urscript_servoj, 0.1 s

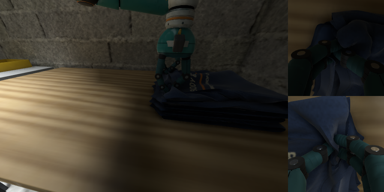R joints 114 3 -79 65 93 -84 -41, 412 201 85, -1 1 -100, -58 81 2, 0, tips 0 -10 147, 12 5 147, -12 6 148. L joints 94 66 -72 79 -87 86 -22, 576 311 92, -1 1 -100, 58 -82 -1, 0, tips 0 4 144, 12 4 143, -12 -4 148. Torso joints 434. Base. Head 45 28. Camera 168 65 199, 62 62 -47, 71 -71 0
servoj([1.9906, 0.0568, -1.3716, 1.1277, 1.6213, -1.4743, -0.7125]) # right
rq_move(255) # right
set_thumb([0.000, -0.010, 0.147]) # right
set_index([0.012, 0.005, 0.147]) # right
set_middle([-0.012, 0.006, 0.148]) # right
servoj([1.6334, 1.1589, -1.2568, 1.3714, -1.5256, 1.5080, -0.3799]) # left
rq_move(255) # left
set_thumb([0.000, 0.004, 0.144]) # left
set_index([0.012, 0.004, 0.143]) # left
set_middle([-0.012, -0.004, 0.148]) # left
set_torso([0.434])
set_base([0.000, 0.000, 0.0000])
set_head([0.7860, 0.4890])

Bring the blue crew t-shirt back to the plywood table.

servoj([1.9922, 0.0511, -1.3710, 1.1192, 1.6217, -1.4751, -0.7148]) # right
set_thumb([0.000, 0.017, 0.130]) # right
set_index([0.012, -0.014, 0.136]) # right
set_middle([-0.012, -0.016, 0.136]) # right
servoj([1.6300, 1.1683, -1.2554, 1.3815, -1.5242, 1.5072, -0.3798]) # left
set_thumb([0.000, -0.018, 0.131]) # left
set_index([0.012, 0.015, 0.137]) # left
set_middle([-0.012, 0.019, 0.135]) # left
set_base([0.000, 0.000, 0.0001])
set_head([0.7843, 0.4890])
